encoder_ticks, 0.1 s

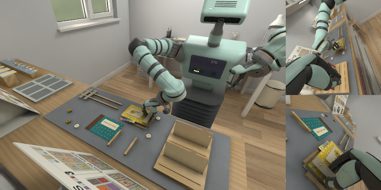R joints 113 45 -99 96 -138 131 -68, 531 -168 867, 1 -2 -100, 1 -100 2, 17, tips 13 24 105, 18 53 105, 3 54 105. L joints -4 134 47 127 148 -50 13, 383 127 1053, 0 0 -100, -54 84 0, 0, tips 12 -34 104, 18 -42 105, 4 -41 105. Torso joints 151. Base. Camera 979 37 1345, -72 -38 -58, -48 88 2
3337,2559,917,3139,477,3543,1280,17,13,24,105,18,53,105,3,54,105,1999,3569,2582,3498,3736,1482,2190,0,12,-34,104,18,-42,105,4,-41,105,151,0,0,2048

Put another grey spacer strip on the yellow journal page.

3328,2556,916,3137,475,3537,1286,2,13,30,104,17,49,104,3,52,104,1999,3569,2582,3498,3736,1482,2190,0,13,-38,103,18,-39,104,4,-40,104,151,0,0,2048
